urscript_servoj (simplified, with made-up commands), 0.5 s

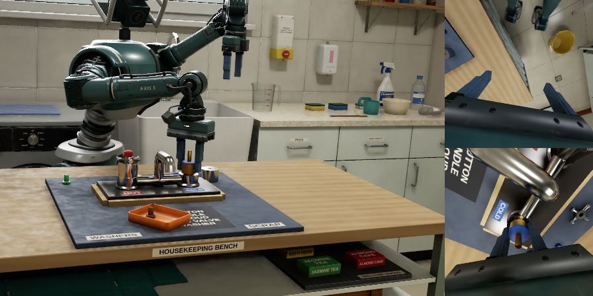R joints 83 71 -74 78 86 -98 -76, 468 -498 82, 0 1 -100, -99 13 0, 37. L joints 126 10 -95 80 -56 97 -110, 417 -8 277, 0 0 -100, 0 100 0, 110. Torso joints 341. Base. Camera 1015 -1974 458, -29 93 -20, 95 31 6
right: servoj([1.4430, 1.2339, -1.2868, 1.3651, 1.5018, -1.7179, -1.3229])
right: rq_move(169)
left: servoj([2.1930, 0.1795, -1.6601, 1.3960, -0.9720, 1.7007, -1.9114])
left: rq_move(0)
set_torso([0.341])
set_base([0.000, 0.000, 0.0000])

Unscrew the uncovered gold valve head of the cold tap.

right: servoj([1.4661, 1.2371, -1.3181, 1.3574, 1.5118, -1.7189, -2.3703])
right: rq_move(253)
left: servoj([2.1934, 0.1784, -1.6600, 1.3954, -0.9717, 1.7009, -1.9108])
